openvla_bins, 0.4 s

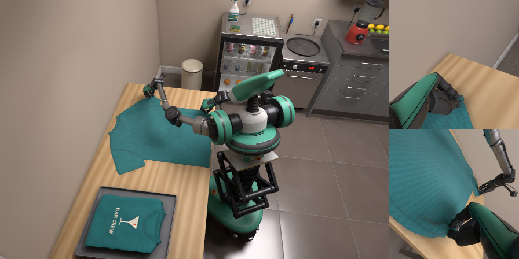R 82 -129 1892, -6 39 92, -100 -1 -6, 1, tips 15 36 125, 21 51 126, 4 52 126, -12 47 122, -28 49 110. L -329 -267 1990, 3 57 82, 87 39 -30, 0, tips 14 -38 125, 21 -52 126, 4 -52 126, -12 -47 122, -28 -49 110. Base. Camera 1364, 5 -66 -75

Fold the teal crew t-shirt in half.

128 127 124 130 128 128 0 128 128 128 128 128 128 128 128 128 128 128 128 128 128 128 127 124 115 131 126 126 1 128 128 128 128 128 128 128 128 128 128 128 128 128 128 128 128 128 128
